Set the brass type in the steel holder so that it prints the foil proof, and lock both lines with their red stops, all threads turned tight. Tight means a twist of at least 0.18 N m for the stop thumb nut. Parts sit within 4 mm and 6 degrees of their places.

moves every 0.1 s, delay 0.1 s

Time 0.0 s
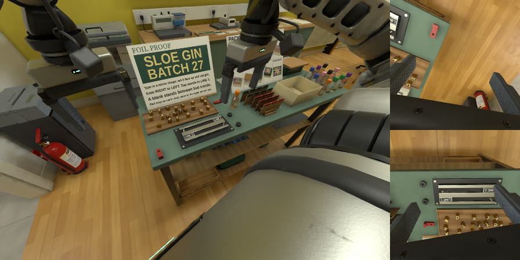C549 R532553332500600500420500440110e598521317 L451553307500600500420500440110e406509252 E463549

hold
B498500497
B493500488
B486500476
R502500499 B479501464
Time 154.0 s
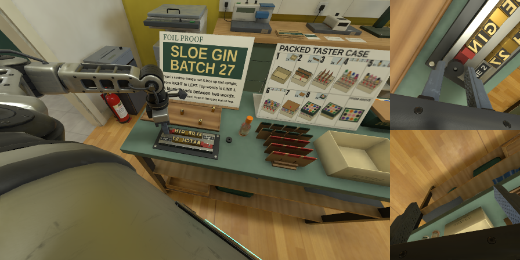C553 R604551231500600500416500554110e614519164 L473603327500600500531500405030e403537311 E531552

L500500500500442500500
L500500500500442500500e501498501
L500500500500441500500
L500500500500441500500
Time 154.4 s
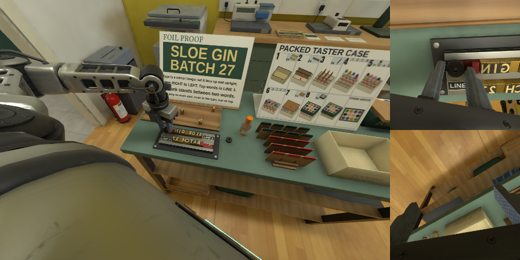C553 R604551231500600500416500554110e614519164 L473603327500600500593500463030e403537311 E532552

L500501499500442500500
L500500500500442500500
L500500500500442500500
L500500500500442500500
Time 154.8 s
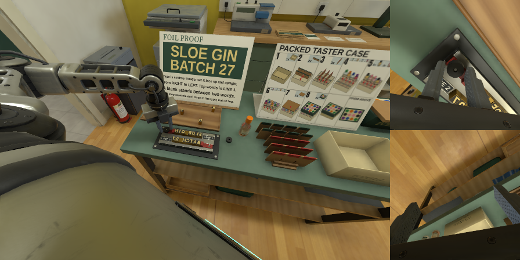C553 R604551231500600500416500554110e614519164 L473603327500600500587500549030e403537311 E531552

L500500500500442500500
L500500500500442500500
L500502500500455500500
L500506500500478500500
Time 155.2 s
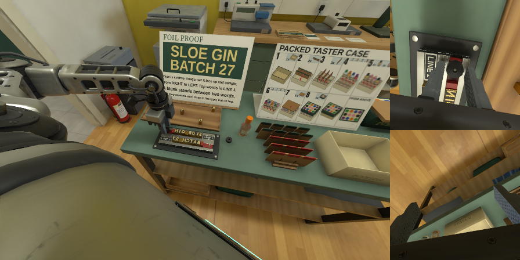C553 R604551231500600500416500554110e614519164 L473603327500600500520500598030e403538311 E531552

L500507500500494500470
hold
hold
hold
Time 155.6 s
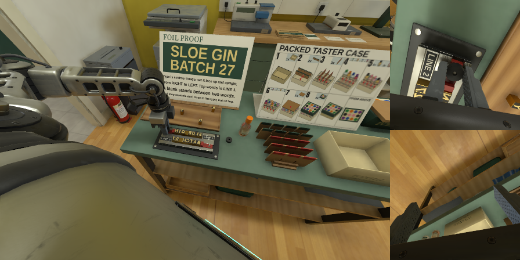C553 R604551231500600500416500554110e614519164 L473605327500600500508500600024e403539311 E531552

L500500500500514500500
L500500500500537500500e500496501
L500500500500553500500
L500500500500558500500
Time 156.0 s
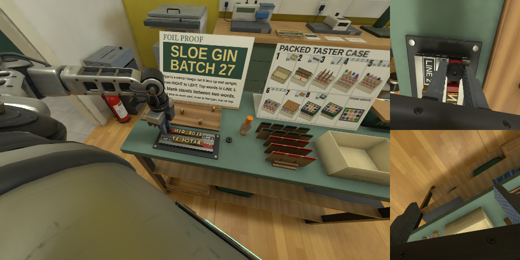C553 R604551231500600500416500554110e614519164 L473605327500600500544500590024e403538311 E531552

L500500500500558500500
L500500499500558500500
L500500499500559500500
L500500499500559500500
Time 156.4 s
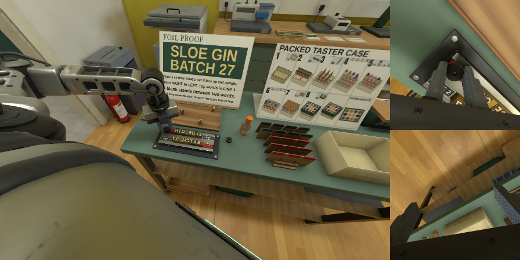C553 R604551231500600500416500554110e614519164 L473605328500600500597500523024e403538311 E531552

L499500499500558500500
L499500499500558500500
L499500499500559500500
L499500499500559500500
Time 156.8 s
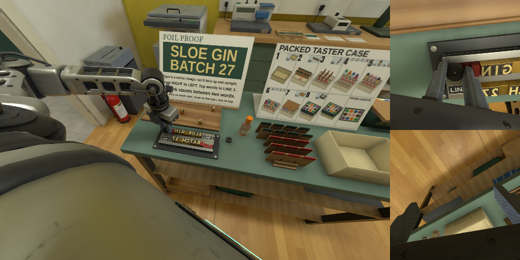C553 R604551231500600500416500554110e614519164 L473605328501600500580500439024e403538311 E531552

L498500499500559500500e499496500
L498500499500559501500
L498500500500559501500
L498500500500558501500
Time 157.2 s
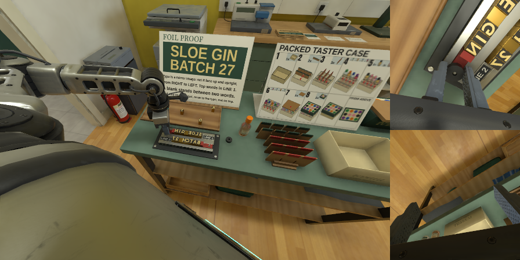C553 R604551231500600500416500554110e614519164 L473605327501600500502500400024e403537311 E531552

L498500500501558500500
L498501501501558500500
L498501501501558500500
L498501501501559501500
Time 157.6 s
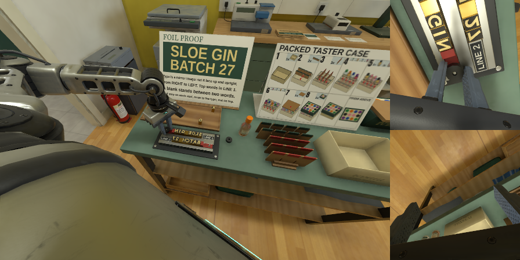C553 R604551231500600500416500554110e614519164 L473605327501600500424500435024e403537311 E531552

L498501501501559501500
L499501501500558500500e500496501
L499501501500559500500
L499501501501559500500
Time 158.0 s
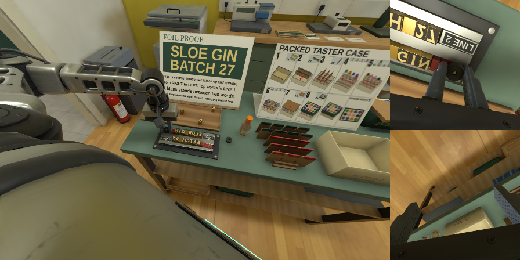C553 R604551231500600500416500554110e614519164 L473605327501600500402501518024e404536311 E531552

L499501501501558500500
L499501501500558500500
L500501501500545501500
L500501501500521500500
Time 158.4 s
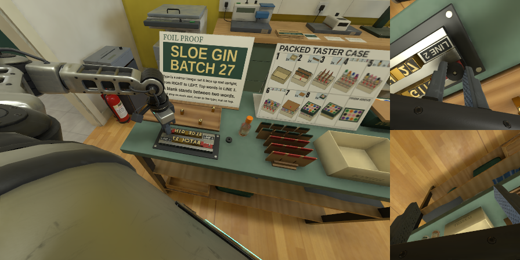C553 R604551231500600500416500554110e614519164 L473605327500600500450501587024e403536311 E531552

L500500500500505500500
hold
hold
L500500500501500500510
L500500500501500500506
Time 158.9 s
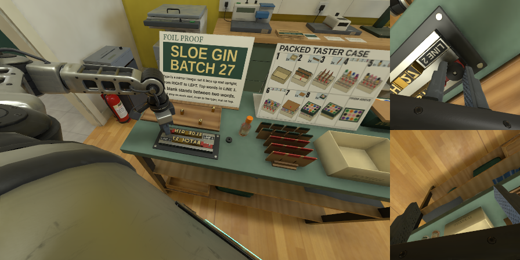C553 R604551231500600500416500554110e614519164 L473605327500600500459501591024e404536312 E531552

L500500501500500500500
hold
L500498500
L500493500
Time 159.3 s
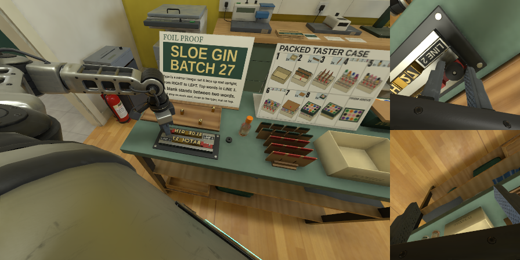C553 R604551231500600500416500554110e614519164 L473605327500600500459500591030e404536312 E531552

L500492500500488500500
L500495500500467500500
L500499500500453500500
L500500500500449500500
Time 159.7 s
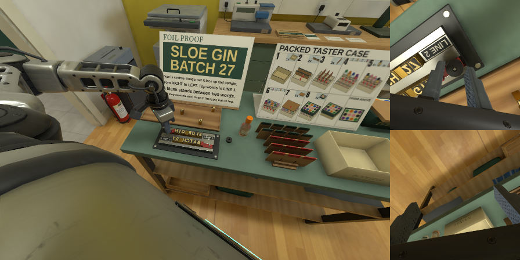C553 R604551231500600500416500554110e614519164 L473602327500600500439500580030e403536311 E531552

L500500499499449500500
L500500500500449500500
L500500500500448500500
L500500500500448500500
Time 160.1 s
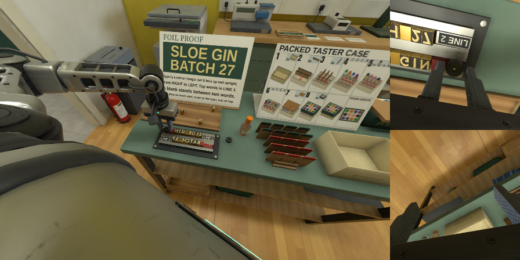C553 R604551231500600500416500554110e614519164 L473602327500600500401500514030e403536311 E531552

L500500500500449500500e500497501
L500500500500449500500
L500500500500448500500
L500501500500448500500
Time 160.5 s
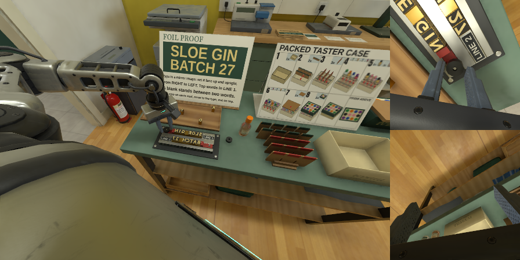C553 R604551231500600500416500554110e614519164 L473602327500600500420500440030e403536311 E531552

L500500500500449499500
L500500500500449499500
L500500500500448500500
L500500500500448500500
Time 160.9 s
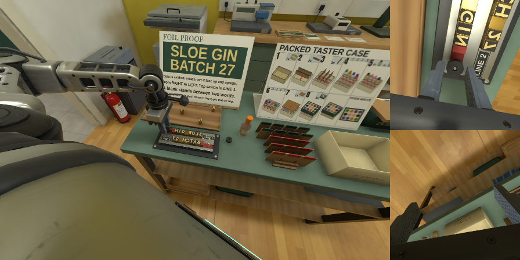C553 R604551231500600500416500554110e614519164 L473602327501600500486500401030e403536311 E531552

L500503500500460500500
L500507500500481500500
L500507500500496500470
hold
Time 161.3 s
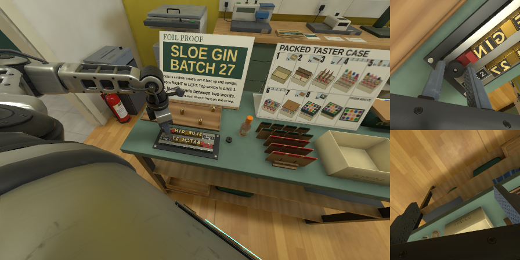C553 R604551231500600500416500554110e614519164 L473604327500600500541500409030e403537311 E531552

hold
hold
L500501500500512500500
L500501500500534500500
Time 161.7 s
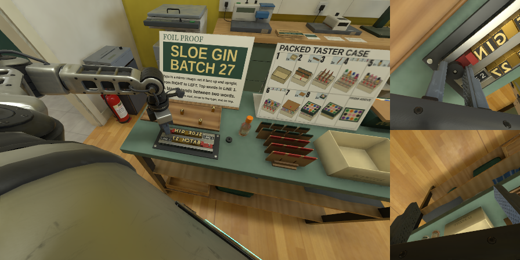C553 R604551231500600500416500554110e614519164 L473604327500600500538500408024e403537311 E531552

L500501500500550500500
L500501500500555500500
L500501500500555500500
L500501500500555500500e500497501
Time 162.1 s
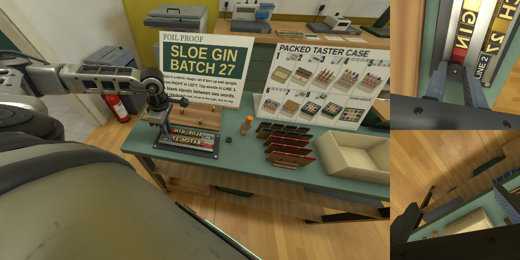C553 R604551231500600500416500554110e614519164 L473604327500600500468500405024e403537311 E531552

L500501500501555500500
L500501500501555500500
L500501500500555500500
L500501500500555500500
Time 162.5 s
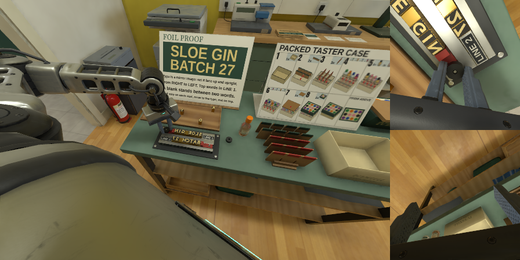C553 R604551231500600500416500554110e614519164 L473604327500600500408500460024e403536311 E531552

L499501500500554500500
L499501500500554500500
L499501500500554500500
L499501500500555500500
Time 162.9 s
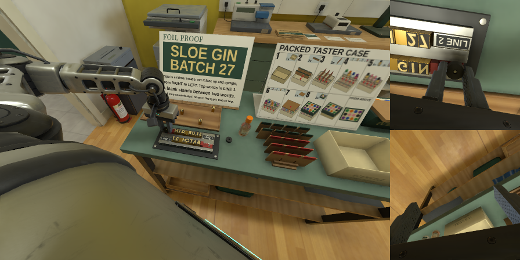C553 R604551231500600500416500554110e614519164 L473604327500600500408500540024e403536311 E531552

L499501500500543500500
L498501498500522501500
hold
hold
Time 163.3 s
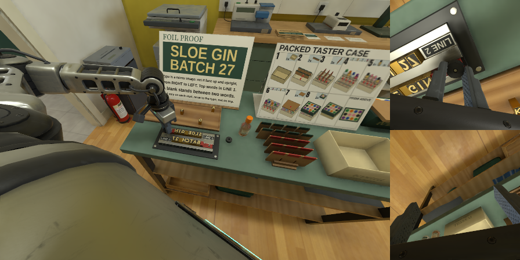C553 R604551231500600500416500554110e614519164 L473604328501600500438500578024e403536311 E531552

L497501498500516501500
L497501498500529501500e501496501
L497501499500521501500
L498501500500508501500
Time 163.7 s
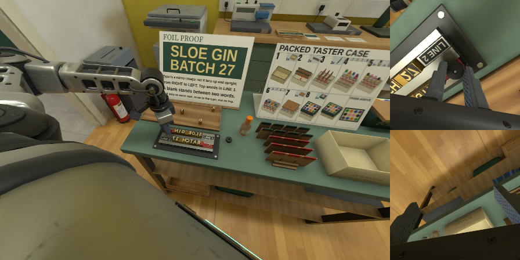C553 R604551231500600500416500554110e614519164 L473605327501600500459500591024e403536312 E531552

hold
hold
L499501500500500500510
L499501500500500500505
